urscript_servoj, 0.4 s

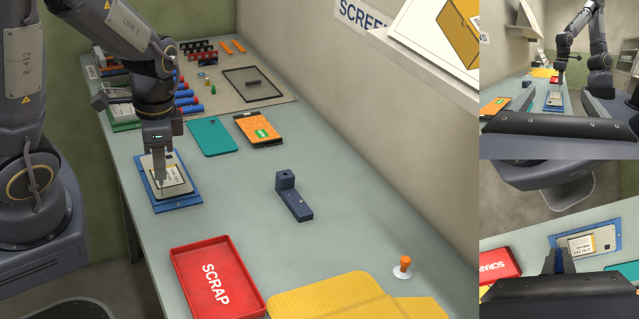R joints -8 7 2 134 -28 46 -127, 294 -196 78, 0 0 -100, 38 92 0, 12. L joints 20 38 1 109 53 89 -148, 371 100 163, -21 -98 0, -98 21 0, 94. Torso joints 499. Base. Camera -14 -908 640, 46 68 -58, 83 -55 1
servoj([-0.1371, 0.1181, 0.0306, 2.3431, -0.4933, 0.8060, -2.2145]) # right
rq_move(227) # right
servoj([0.3503, 0.6582, 0.0246, 1.9099, 0.9248, 1.5481, -2.5836]) # left
rq_move(38) # left
set_torso([0.499])
set_base([0.000, 0.000, 0.0000])

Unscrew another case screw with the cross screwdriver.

servoj([-0.1487, 0.1087, 0.0176, 2.3433, -0.4868, 0.8131, -2.0234]) # right
rq_move(254) # right
set_base([0.000, 0.000, 0.0001])
